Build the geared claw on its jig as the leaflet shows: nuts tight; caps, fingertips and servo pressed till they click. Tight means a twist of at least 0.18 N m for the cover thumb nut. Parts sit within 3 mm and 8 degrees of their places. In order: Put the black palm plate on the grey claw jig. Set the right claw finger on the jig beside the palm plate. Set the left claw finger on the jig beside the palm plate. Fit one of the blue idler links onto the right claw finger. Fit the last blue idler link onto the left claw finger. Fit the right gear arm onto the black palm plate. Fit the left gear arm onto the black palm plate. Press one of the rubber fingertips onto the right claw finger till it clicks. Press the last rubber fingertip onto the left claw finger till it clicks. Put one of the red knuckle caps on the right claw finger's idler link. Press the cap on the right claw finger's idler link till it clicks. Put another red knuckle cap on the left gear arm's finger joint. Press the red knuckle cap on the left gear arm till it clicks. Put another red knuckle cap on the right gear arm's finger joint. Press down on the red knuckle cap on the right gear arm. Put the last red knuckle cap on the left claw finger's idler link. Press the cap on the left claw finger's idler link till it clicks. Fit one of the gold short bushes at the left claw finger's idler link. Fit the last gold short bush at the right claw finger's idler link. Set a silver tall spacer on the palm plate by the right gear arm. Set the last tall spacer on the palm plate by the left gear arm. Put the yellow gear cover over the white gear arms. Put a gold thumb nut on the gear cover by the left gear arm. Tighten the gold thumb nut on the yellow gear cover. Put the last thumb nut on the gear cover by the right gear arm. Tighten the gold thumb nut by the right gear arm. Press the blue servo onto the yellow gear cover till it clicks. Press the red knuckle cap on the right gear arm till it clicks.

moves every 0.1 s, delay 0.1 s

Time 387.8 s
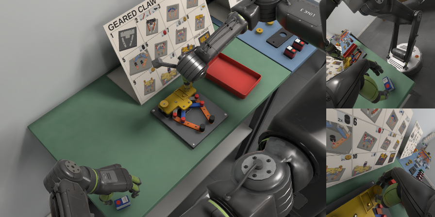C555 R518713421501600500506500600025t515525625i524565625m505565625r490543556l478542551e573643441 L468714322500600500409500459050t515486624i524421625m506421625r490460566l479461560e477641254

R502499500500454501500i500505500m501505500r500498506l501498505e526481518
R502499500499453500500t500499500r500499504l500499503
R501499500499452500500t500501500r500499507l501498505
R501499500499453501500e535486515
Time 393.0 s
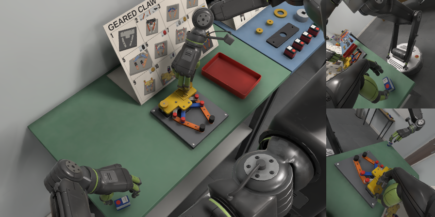C555 R517713421500600500438500421019t515529624i524564625m507562625r490542556l478541552e599639454 L468714322500600500409500459050t515486624i524421625m506421625r490460566l479461560e477641254

R501501500500535500500e505471501
R501501500501529500500
R501501500501524501500
R501501500500519501500
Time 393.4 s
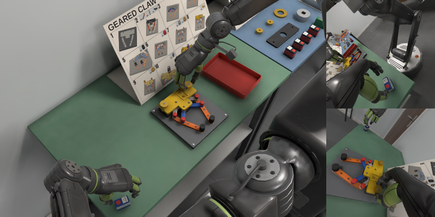C555 R517713421500600500410500457019t515529624i524564625m507562624r490543556l478542551e598624453 L468714322500600500409500459050t515486624i524421625m506421625r490460566l479461560e477640254

R502501500500515500500e486476491
R502501499500513499500
R502501499500516499500e515524509
R502501499500523500500
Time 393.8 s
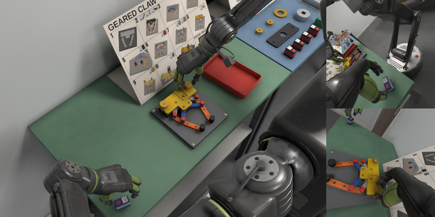C555 R517713421501600500402501479019t514529624i524564624m506562625r490543556l478542551e598622453 L468714322500600500409500459050t515486624i524421625m506421625r490460566l479461560e477641254

R502501500501531500500
R502501500501536500500t504520494
R501501500501539501500
R501501500501542500500e480520495
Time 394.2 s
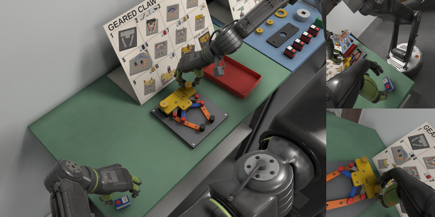C555 R518713421500600500405500530019t515529624i524564624m506562624r490543556l478542551e600636455 L468714322500600500409500459050t515486624i524421625m506421625r490460566l479461560e477640254

R501501500501545500500
R501501500501547500500e463514487
R501501500501547500500
R501501500501548499500e460512481
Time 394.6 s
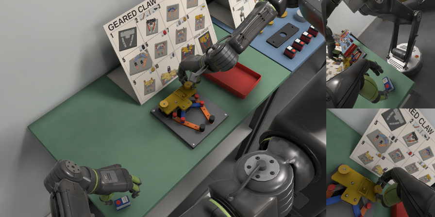C555 R518713421499600499439500579019t515529624i524564624m506562624r490543556l478542551e591641451 L468714322500600500409500459050t515486624i524421625m506421625r490460566l479461560e477640254

R501500500501549499500
R501500500501548499500e465510478
R501500500501545499500e469503479
R501500500501539499500e475501482
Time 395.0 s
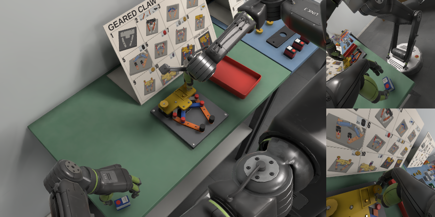C555 R518713421500600500514500599019t515529624i524564624m506562624r490543556l478542551e572646441 L468714322500600500409500459050t515486624i524421625m506421625r490460566l479461560e477640254

R501500500501530500500
R502500501501517500500
R502500501
hold
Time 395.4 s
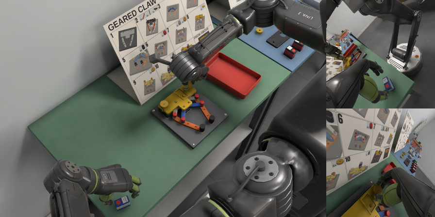C555 R518713421500600500542500591019t516529624i524564625m506562625r490543556l478542551e569648438 L468714322500600500409500459050t515486624i524421625m506421625r490460566l479461560e477641254

hold
Rt502513497i499494499m499495499
R501499501500498500500t501503500i500499500m500499500
R501498501500487500500t500499500i500501500m500501500e503491504
R501499501500473500500t500497500i500504500m501504500
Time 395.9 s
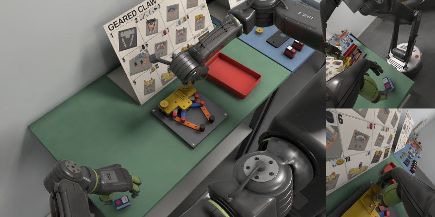C555 R518713421500600500534500594021t516527625i524565625m506563625r490543556l478542551e569646439 L468714322500600500409500459050t515486624i524421625m506421625r490460566l479461560e477641254

R501499501500463500500t500496500i500505500m500505500
R501499500500456500500i500503500e521484516
R501499500499453500500t500498500m500504500r500499502l500499501
R501499500499453500500t499499500r500498506l501498505e531482519
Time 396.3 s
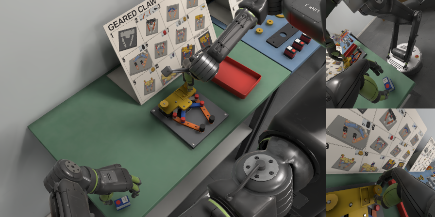C555 R518713421500600500480500598029t516524625i524569625m506567625r490542556l478542551e575641443 L468714322500600500409500459050t515486624i524421625m506421625r490460566l479461560e477640254

R502499500500453500500i500501500m500502500r500499505l500499503
R501498500500453500500m500501500r500499503l501498505e534484515
R501498500499454501500r500500502l501499504
R501499500499455501500e530486509
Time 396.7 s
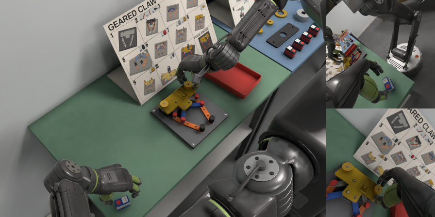C555 R518713421501600501420500560031t515523625i524570625m506570625r490541561l478540556e589634451 L468713322500600500409500459050t515486624i524421625m506421625r490460566l479461560e477641254

R501500501499458500500r500500502l500500502
R500499501499462500500r500500502l500500502
R500498501499466500500e504482499
R501498501499470500500r500500502e500484498
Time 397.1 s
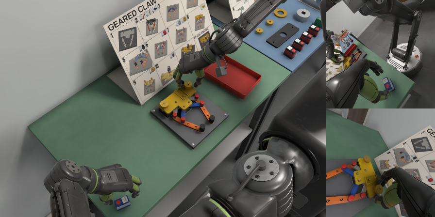C555 R518713421501600501400501496031t515523625i524570625m507570625r490541564l479539559e599625453 L468714322500600500409500459050t515486624i524421625m506421625r490460566l479461560e477641254

R500499501499476501500
R500499501499482501500r500500502e486479492
R500498501500486501500e491488495
R500498501500487501500
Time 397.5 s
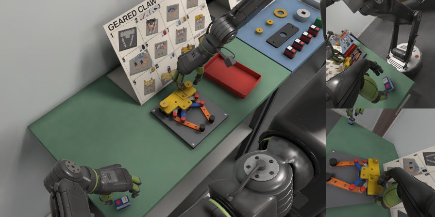C555 R517713421500600500405500469031t515523625i524570625m507570625r490541566l479539560e596619451 L468714322500600500409500459050t515486624i524421625m506421625r490460566l479461560e477641254

R501500499500484500500e513531509
R501500499500478500500e521549512
R502499500500472500500
R502499500499467500500
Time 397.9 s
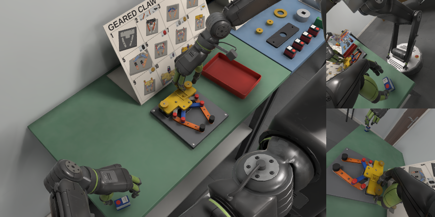C555 R517713421500600500421500439031t515523625i524570625m507570625r490541566l479539560e601634455 L468713322500600500409500459050t515486624i524421625m506421625r490460566l479461560e477640254

R501500499499462500500
R500499499500457501500
R500499499500454501500e465515488
R501499500500453500500
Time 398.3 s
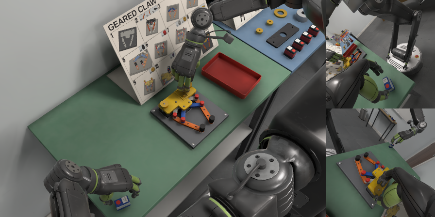C555 R517713421500600500464500407031t515523625i524570625m507570625r490541566l479539560e596643453 L468714322500600500409500459050t515486624i524421625m506421625r490460566l479461560e477640254

R502499500500452500500e457504481
R502499500500452500500
R502499500501453500500
R502499500501458500500e467497478
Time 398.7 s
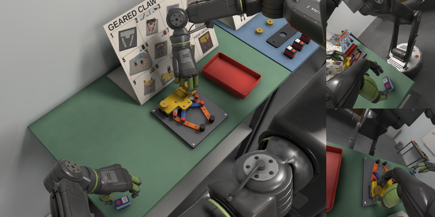C555 R517713421499600498534499406031t515523625i524570625m507570625r490541566l479539560e579646445 L468714322500600500409500459050t515486624i524421625m506421625r490460566l479461560e477640254

R501499501501466500500
R501499501501480500500e484493488
hold
hold
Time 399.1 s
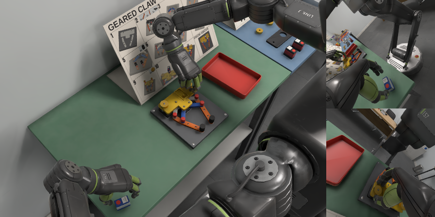C555 R517713421500600499569499428031t515523625i524570625m507570625r490541566l479539560e568644438 L468714322500600500409500459050t515486624i524421625m506421625r490460566l479461560e477641254

hold
R501499500501500500500
R501499500
Rt500506500i500496500m500495500
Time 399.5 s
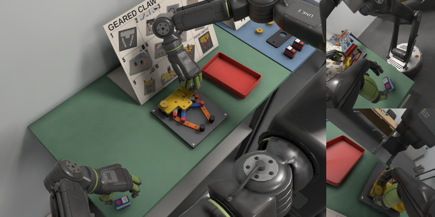C555 R517713421500600499569500428031t515523625i524570625m507570625r490541566l479539560e568644437 L468714322500600500409500459050t515486624i524421625m506421625r490460566l479461560e477641254

hold
Rt500506500m500495500
Rt500500499i500496500m500495500
Rm500498500
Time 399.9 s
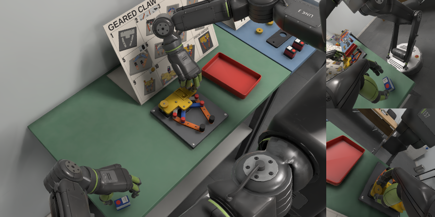C555 R517713421500600500569500428023t515527625i524566625m507565625r490541566l479539560e568644437 L468714322500600500409500459050t515486624i524421625m506421625r490460566l479461560e477641254

Rt500504499i499500500
Rt501513497i499499499m500497498r500500498l500500498
Rt502520495i499495498m499493497r500500497
Rt502521494i499491498m499491496l501500497
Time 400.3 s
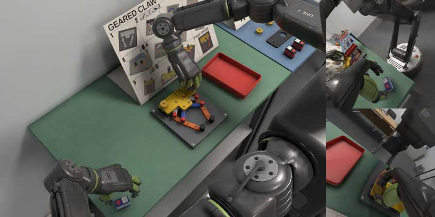C555 R517713421500600500569500428020t515529624i524566625m506564625r490541565l479539558e568644437 L468714322500600500409500459050t515486624i524421625m506421625r490460566l479461560e477641254

Ri499491498r500500497
R502499499500506500500r500500497l501501497
R502500499500518500500
R502500499500531500500r499500497l500500498
